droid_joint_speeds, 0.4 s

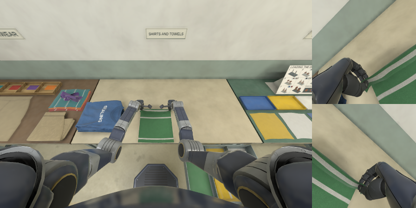R joints -21 30 26 44 -13 -35 -1, 610 -122 903, 0 0 -100, 100 6 0, 1, tips 19 40 124, 21 56 126, 4 55 124, -13 50 122, -28 52 109. L joints -2 29 -14 45 -3 -37 16, 609 125 904, 0 0 -100, -100 4 0, 2, tips 15 -42 122, 21 -58 125, 4 -59 125, -12 -54 122, -27 -57 109. Torso joints 833. Base. Head 0 54. Camera 108 0 1684, 58 0 -82, 0 -100 0

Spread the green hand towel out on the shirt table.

[-0.05, -0.16, 0.00, -0.04, 0.02, 0.04, 0.06, 1.00, 0.000, 0.000, 0.000, 0.000, 0.000, 0.000, 0.000, 0.000, 0.000, 0.000, 0.000, 0.000, 0.000, 0.000, 0.000, -0.01, -0.17, 0.00, -0.03, -0.03, 0.08, 0.03, 1.00, 0.000, 0.000, 0.000, 0.000, 0.000, 0.000, 0.000, 0.000, 0.000, 0.000, 0.000, 0.000, 0.000, 0.000, 0.000, 0.000, 0.000, 0.000, 0.000, 0.00, 0.00]
